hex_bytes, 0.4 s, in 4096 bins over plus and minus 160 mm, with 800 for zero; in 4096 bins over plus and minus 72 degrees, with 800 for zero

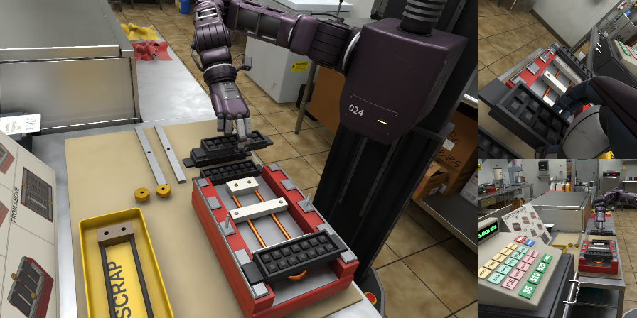R 32 364 548, 6 99 -11, 43 -12 -90, 38, tips 13 15 105, 20 65 105, 5 65 105, -9 35 48, -18 34 44. Base. Camera 484, 7 60 80, 99 -11 0

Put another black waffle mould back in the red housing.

7B3C8072980880280DB79800800800800800800800800800800800800800800800800800800
